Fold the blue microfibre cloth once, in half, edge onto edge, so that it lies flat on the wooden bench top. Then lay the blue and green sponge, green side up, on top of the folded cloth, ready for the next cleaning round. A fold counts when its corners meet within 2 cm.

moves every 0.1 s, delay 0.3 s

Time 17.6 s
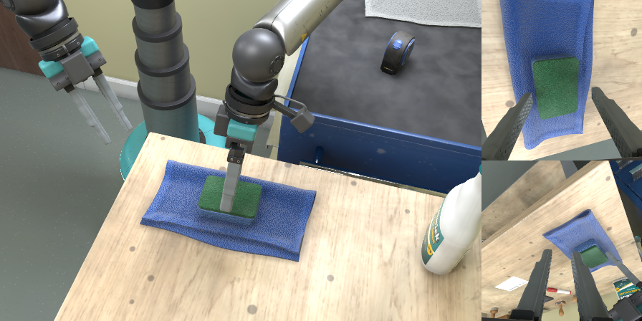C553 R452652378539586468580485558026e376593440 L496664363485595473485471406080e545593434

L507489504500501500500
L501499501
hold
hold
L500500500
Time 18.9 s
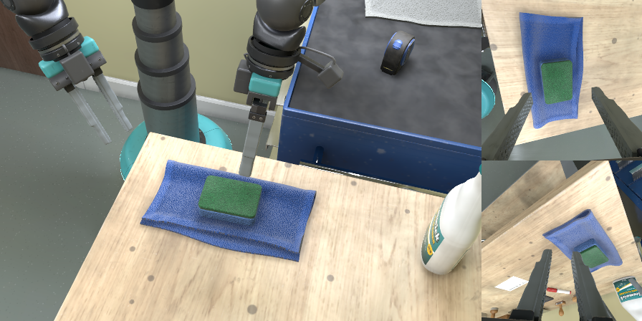C553 R452652378539586468580485558026e376593440 L502650366484595473484471406080e549591439

done
